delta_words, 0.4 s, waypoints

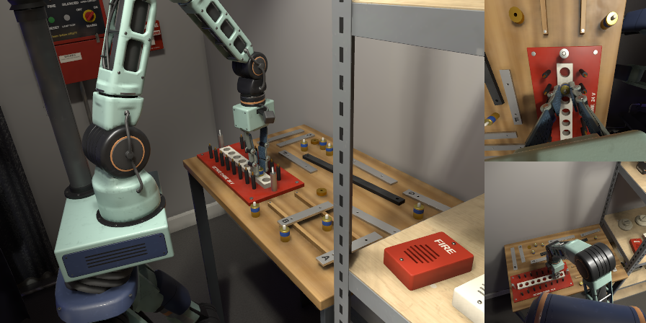R -6 524 1043, 0 100 0, -75 0 -66, 20. Base. Camera 577, -4 44 90, 99 10 0

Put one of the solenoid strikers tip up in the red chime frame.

R down 3 tipaway 0 open 15
